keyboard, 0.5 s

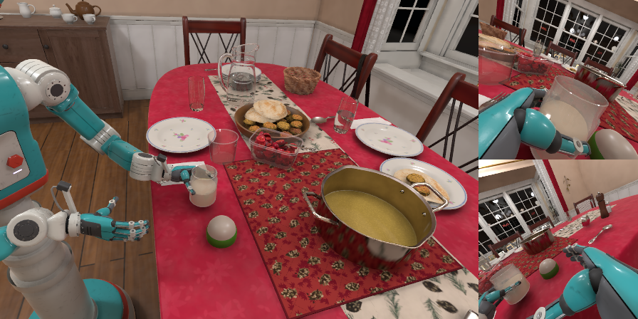R -184 421 392, 60 18 78, 79 0 -61, 63, tips 10 -19 75, 14 80 75, 3 81 77, -8 81 74, -19 78 60. L -56 472 535, 74 24 -63, -65 -1 -76, 61, tips 12 7 81, 14 -64 83, 2 -63 83, -8 -63 80, -19 -60 71. Camera 1298, 4 58 81, 100 -7 0

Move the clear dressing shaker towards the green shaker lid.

R> f1 L> a48 f18 s49 e18 l1 x15
